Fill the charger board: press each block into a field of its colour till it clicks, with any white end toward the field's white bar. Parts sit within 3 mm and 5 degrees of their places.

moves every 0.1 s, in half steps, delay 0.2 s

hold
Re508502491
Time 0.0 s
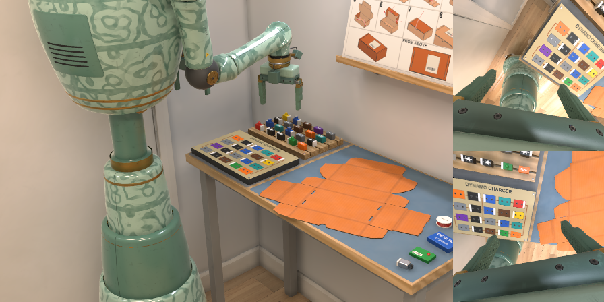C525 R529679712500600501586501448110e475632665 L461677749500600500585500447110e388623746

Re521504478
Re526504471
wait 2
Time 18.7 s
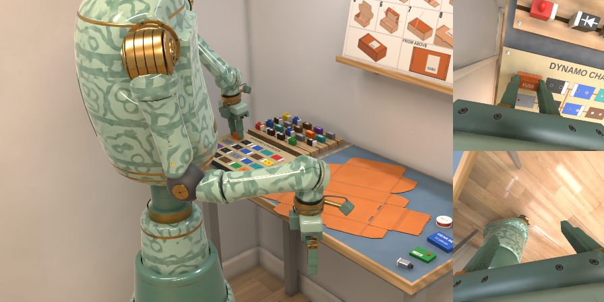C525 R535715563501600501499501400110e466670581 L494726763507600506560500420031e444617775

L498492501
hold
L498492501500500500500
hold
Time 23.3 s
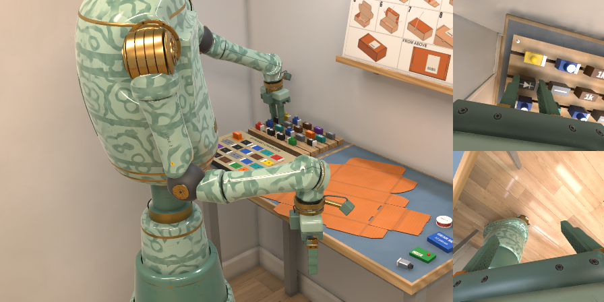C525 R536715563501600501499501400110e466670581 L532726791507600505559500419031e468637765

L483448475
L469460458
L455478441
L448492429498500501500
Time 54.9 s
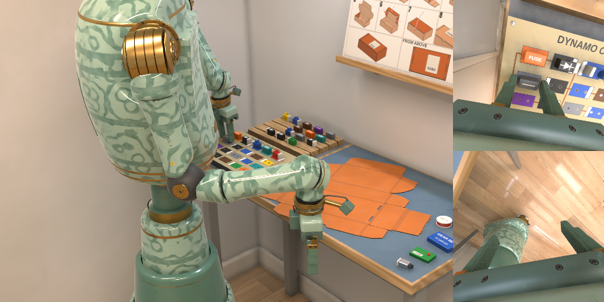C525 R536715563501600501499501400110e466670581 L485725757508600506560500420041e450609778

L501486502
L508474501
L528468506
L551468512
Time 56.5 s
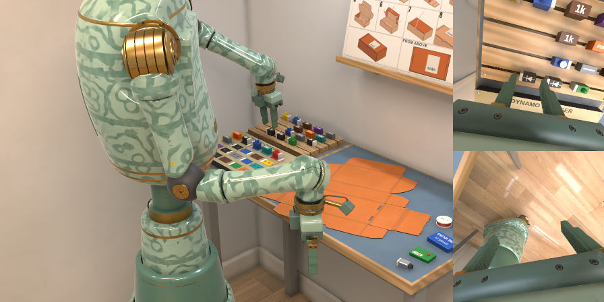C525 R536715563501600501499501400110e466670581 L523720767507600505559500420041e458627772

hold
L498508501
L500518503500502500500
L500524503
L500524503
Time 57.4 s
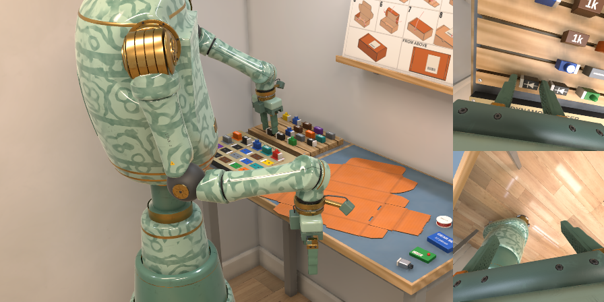C525 R536715563501600501499501400110e466670581 L523726768507600505559500419041e458631769

hold
L500498500502500499460
hold
hold
hold
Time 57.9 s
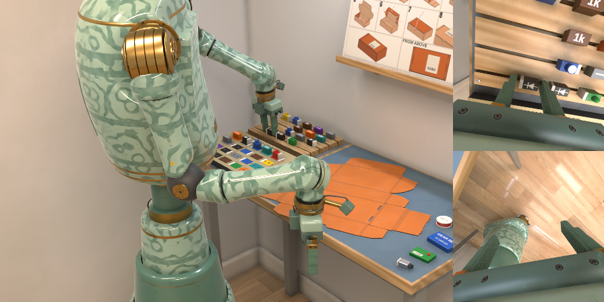C525 R536715563501600501499501400110e466670581 L523727768507600505559500419039e458632769

L500498500
L500488500
L499472498
L496456495
L491448492498500501500
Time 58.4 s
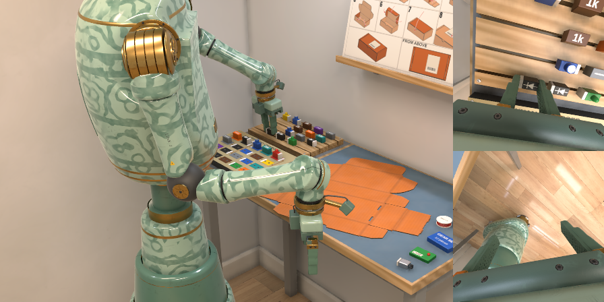C525 R536715563501600501499501400110e466670581 L523726768507600506559500419031e458632769

L472460479
L454478465
L435490452
L425498445
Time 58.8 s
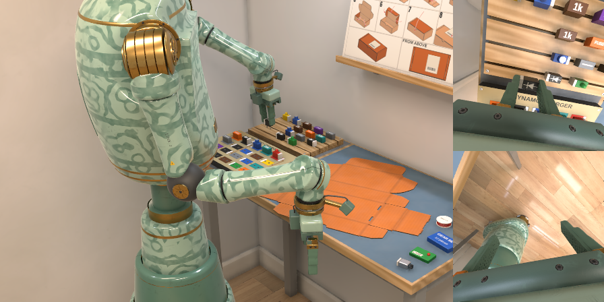C525 R536715563501600501499501400110e466670581 L519716765507600506559500419031e456619775

L419502442
L419504442498498501500
L430512449
L443522459
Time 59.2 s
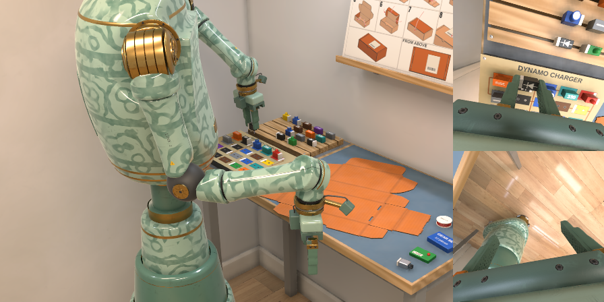C525 R536715563501600501499501400110e466670581 L503715753508600506559500419031e454610778

L464526475
L484524490
L496514498
L500506500
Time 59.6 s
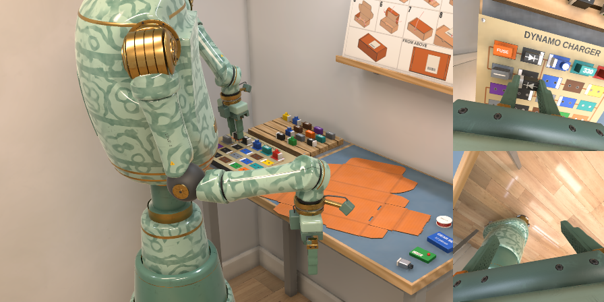C525 R536715563501600501499501400110e466670581 L493720746507600505560500420031e449615776

hold
hold
L500500500
L500504500
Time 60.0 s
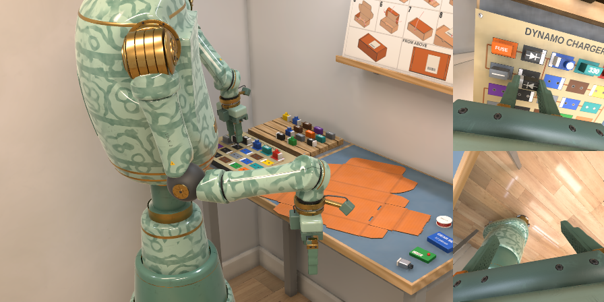C525 R536715563501600501499501400110e466670581 L493721746507600505560500420031e449616776

L500510500
L500516500
L500520500
L500522500
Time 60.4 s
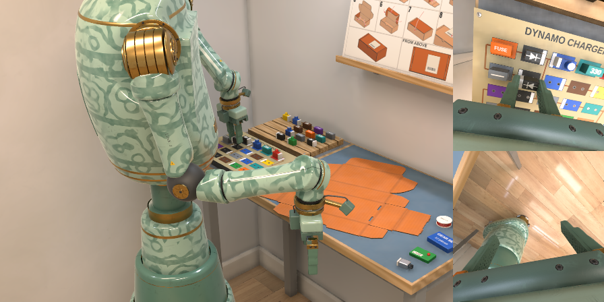C525 R536715563501600501499501400110e466670581 L493723746507600505560500420031e448617775

L500524500
L500522500
L498510501
L498496501
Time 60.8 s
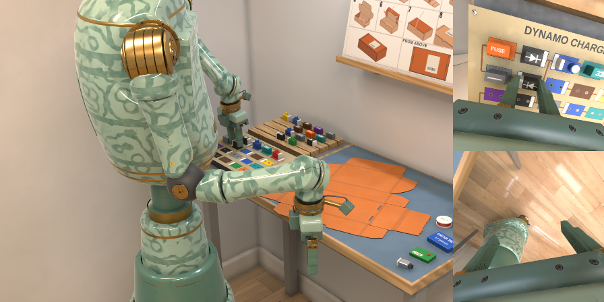C525 R535715563501600501499501400110e466670581 L493726746508600506560500420031e447621774

L499492498
hold
hold
hold
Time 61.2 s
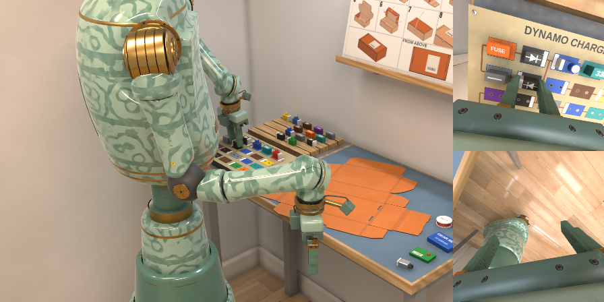C525 R536715564501600501499501400110e466670581 L493726746507600506560500420031e447621774

L500492500498500501510
hold
hold
hold
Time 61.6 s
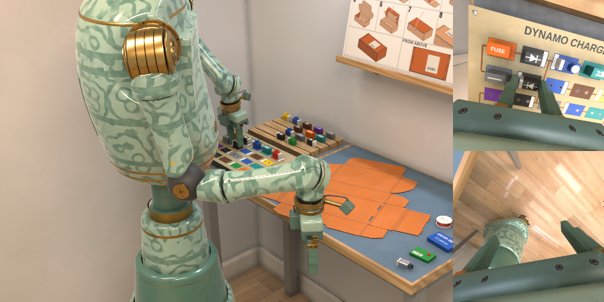C525 R536715563501600501499501400110e466670581 L494725746507600506560500420041e447621774

L500498500
L503486500
L507474502
L526468510
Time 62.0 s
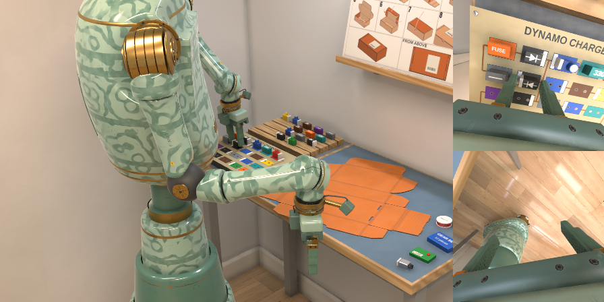C525 R536715563501600501499501400110e466670581 L493724746507600505560500420041e447620774

L548468518
L570480526
L582492531
L585498531
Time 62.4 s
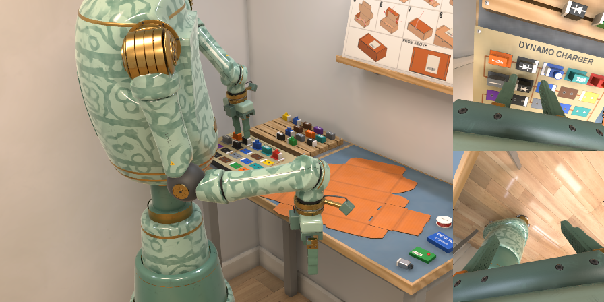C525 R536715563501600501499501400110e466670581 L503718749507600505560500420041e452616776

L586498530502500499500
L586498530
L585500532
L583502533
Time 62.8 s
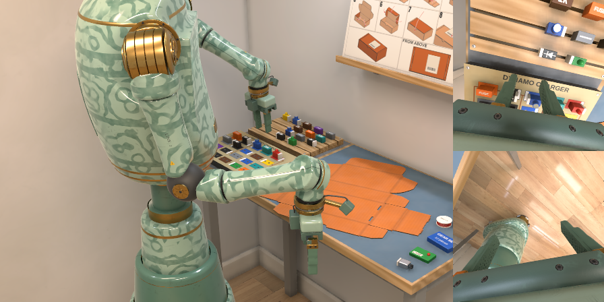C525 R536715563501600501499501400110e466670581 L519718755507600505560500420041e456624773

L577506528
L558508520
L537508514
L516504507
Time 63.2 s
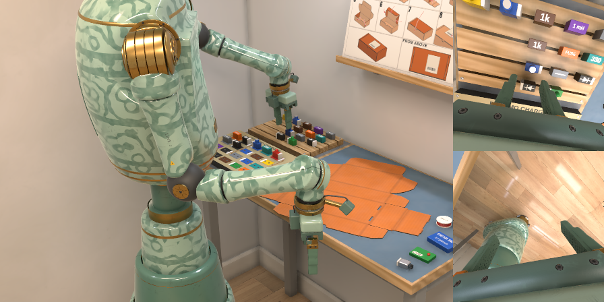C525 R536715563501600501499501400110e466670581 L537719761506600505559500419041e466634767

hold
hold
hold
hold
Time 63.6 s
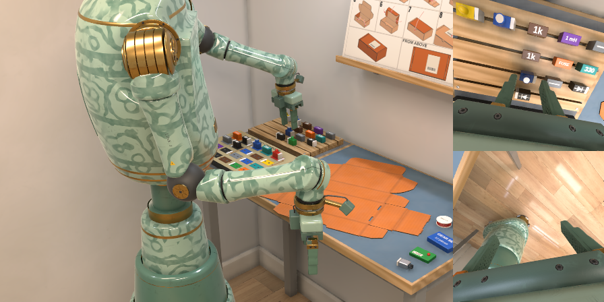C525 R536715563501600501499501400110e466670581 L540720762507600505559500419041e469637764

L500508503
L500518503
L500526500
L502526499
L500522500
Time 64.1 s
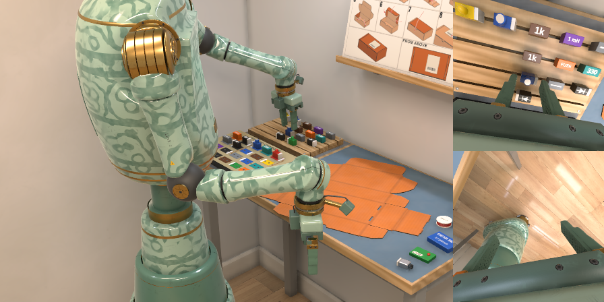C525 R536715563501600501499501400110e466670581 L540722763507600505559500420041e470638764

L500514500
L499506498
hold
L498500501
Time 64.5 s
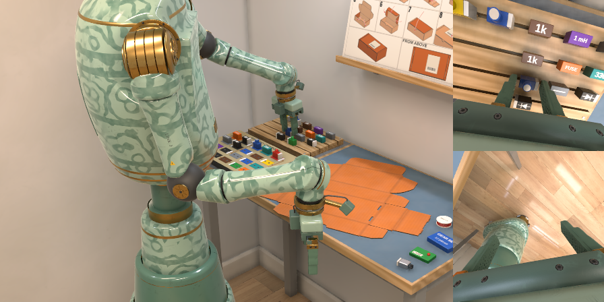C525 R536715563501600501499501400110e466670581 L540727762507600505559500419041e471641761

L498500501500500500460
hold
hold
hold
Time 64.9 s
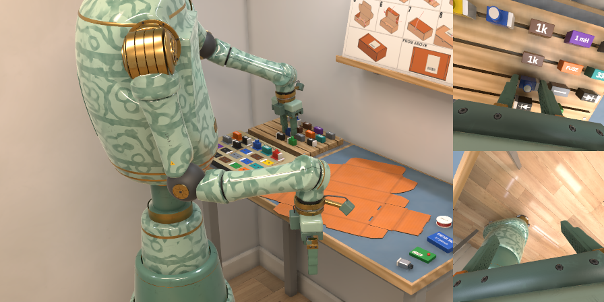C525 R536715563501600501499501400110e466670581 L540727762507600505559500419031e471641761

L500498500
L500488500
L499476498
L495458497
L490446490
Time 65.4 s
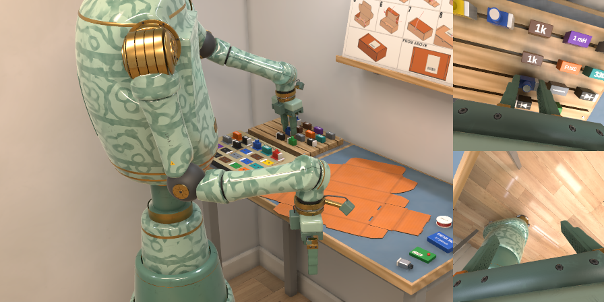C525 R536715563501600501499501400110e466670581 L540725763507600505559500419031e470640762

L470446478
L448458462
L427476446
L413490437
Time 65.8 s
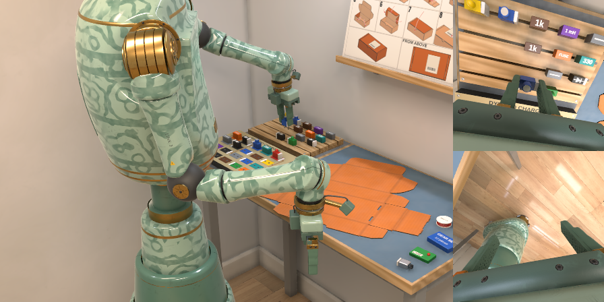C525 R536715563501600501499501400110e466670581 L534714758507600506559500420031e464631769

L407500434e458466518
L407502434e463474512
L413504437
L418508440
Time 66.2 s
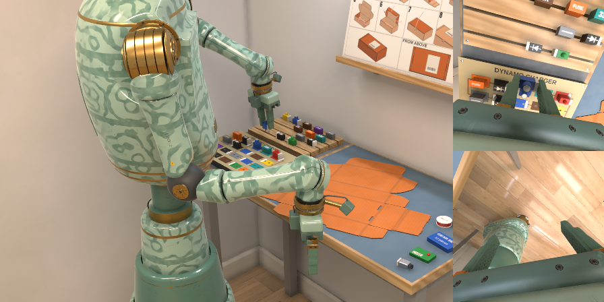C525 R536715563501600501499501400110e466670581 L515713745508600506560500420031e456623773

L438524455
L460538473
L481538487
L495530497
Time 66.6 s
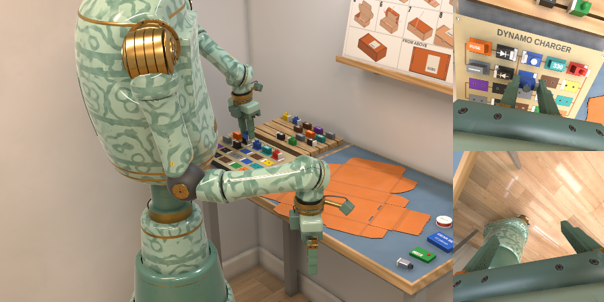C525 R536715563501600501499501400110e466670581 L503716736507600506560500420031e451623773

L500516500
hold
hold
hold
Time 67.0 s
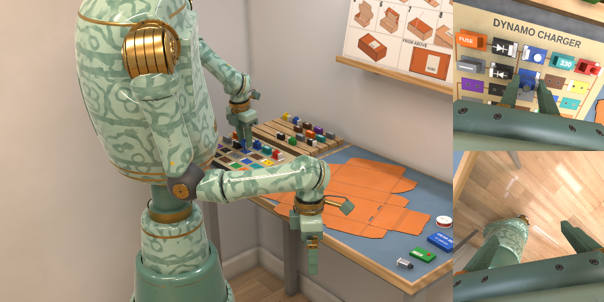C525 R536715563501600501499501400110e466670581 L501721735507600505560500420031e449628771

L501502502
L501504502
L500510500
L500516500
L500520500
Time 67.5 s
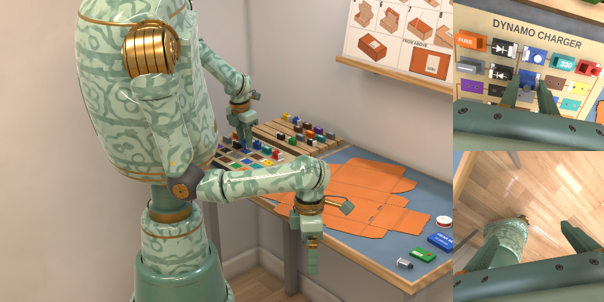C525 R536715563501600501499501400110e466670581 L501722735507600506560500420031e449629770

L500524500
L500524500
L498524501
L498510501
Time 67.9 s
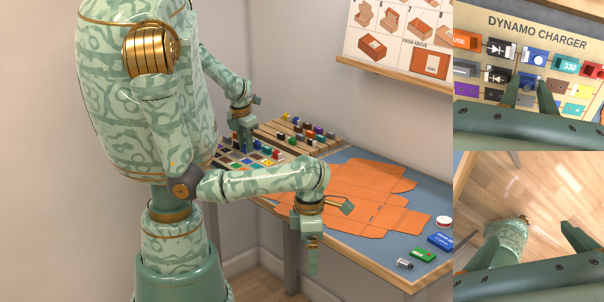C525 R536715563501600501499501400110e466670581 L501726735507600506560500420031e449632769

L498496501
L498494501
L500492500
hold
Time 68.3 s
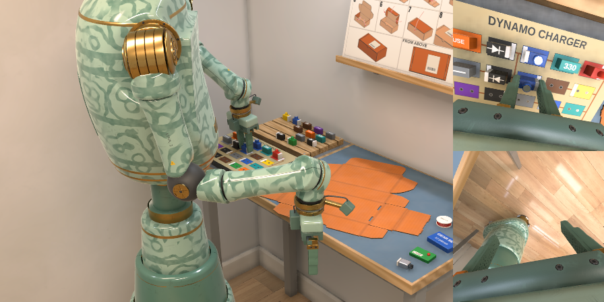C525 R536715564501600501499501400110e466670581 L501726735507600505560500420031e449632769

hold
L500492500500500500510
hold
hold
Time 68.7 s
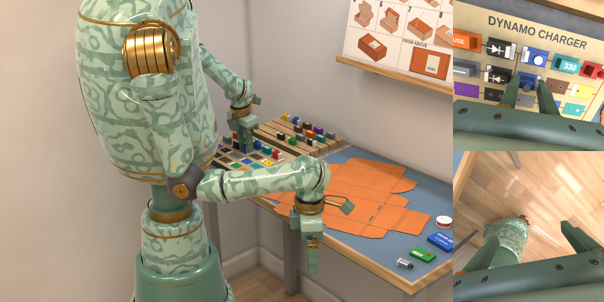C525 R536715563501600501499501400110e466670581 L501726735507600505560500420031e449632769

hold
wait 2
L497496500
L501488502
L508474506
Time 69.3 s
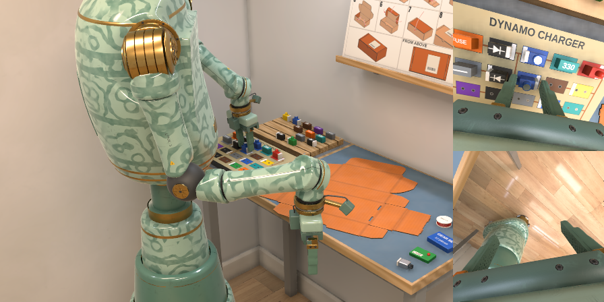C525 R536715563501600501499501400110e466670581 L502725735507600506560500420041e449631769

L526468520
L549468538
L569480553
L580492561
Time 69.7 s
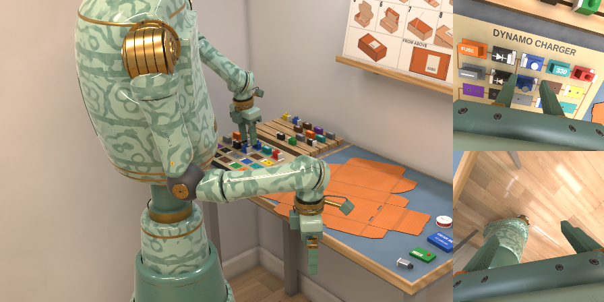C525 R536715563501600501499501400110e466670581 L507719739507600506560500420041e452626772

L586498564
L589498565
L587496566
L585498563
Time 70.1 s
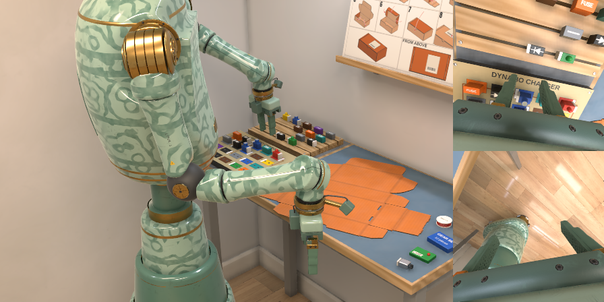C525 R536715563501600501499501400110e466670581 L523718751507600505560500420041e458628771

L582502562
L576506559
L558508546
L537508529
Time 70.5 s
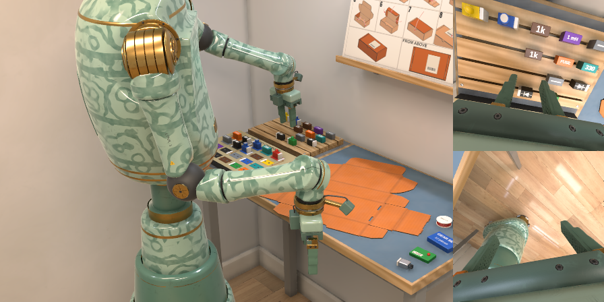C525 R536715563501600501499501400110e466670581 L541718764506600504559500420041e468635766

L516504513
hold
L498500501
hold
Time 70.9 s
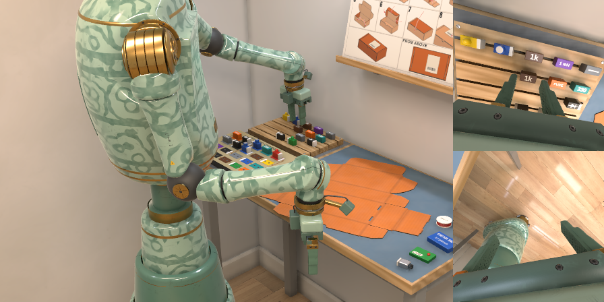C525 R536715563501600501499501400110e466670581 L548720769506600505559500419041e477638761

L500502500
L500510500
L500518500500500497500
L499524498
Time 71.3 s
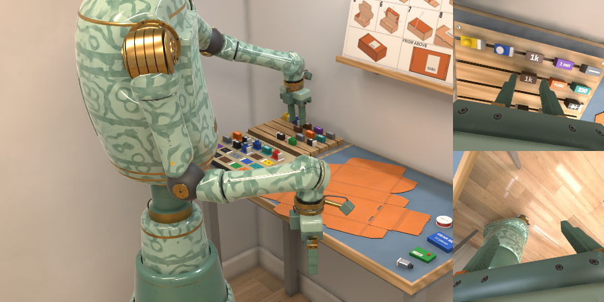C525 R536715563501600501499501400110e466670581 L548720769507600505559500419041e477638761

L500526500
L500520500
L500514500
hold
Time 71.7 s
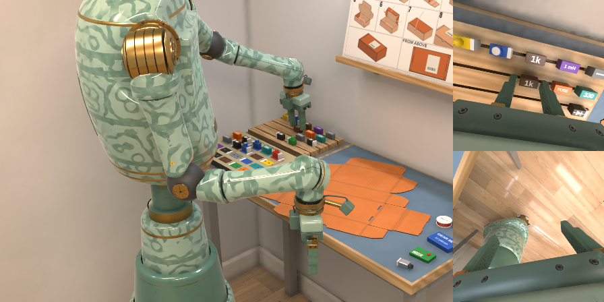C525 R536715563501600501499501400110e466670581 L548725769508600505559500419041e478641759

L500502500
hold
L500500500500500500460
hold
hold
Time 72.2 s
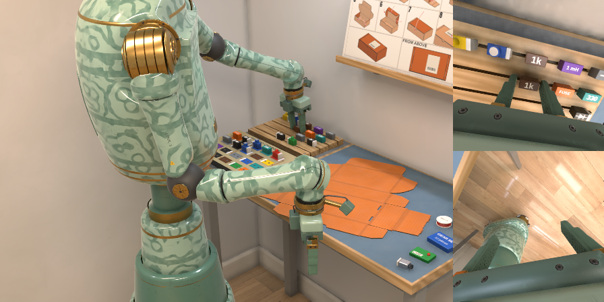C525 R536715563501600501499501400110e466670581 L548727769508600505559500419041e478642758

hold
L500492500
L499480498
L496464498
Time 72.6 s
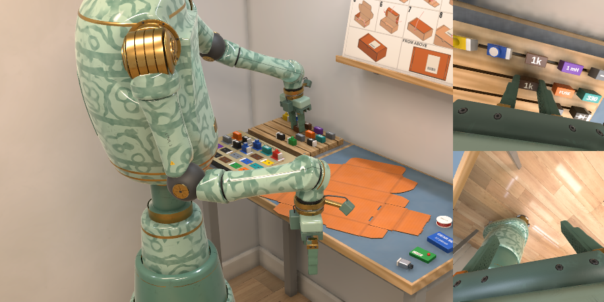C525 R536715563501600501499501400110e466670581 L548727769508600505559500419031e478642758

L493448495
L486450483
L471468464
L453486445
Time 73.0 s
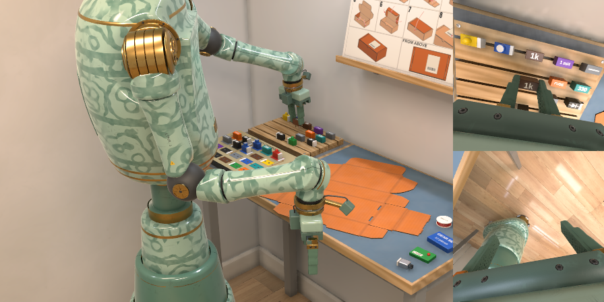C525 R536715563501600501499501400110e466670581 L547718769508600506559500419031e475638762

L440496430
L435500424
L433502421
L433502421498500504500
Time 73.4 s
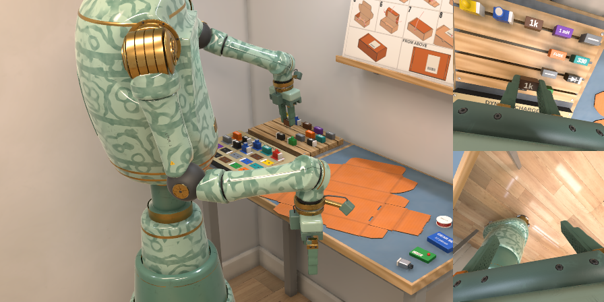C525 R536715563501600501499501400110e466670581 L537715757508599506559500420031e467634767

L434502422
L435502424
L434502422e472514494
L438508427
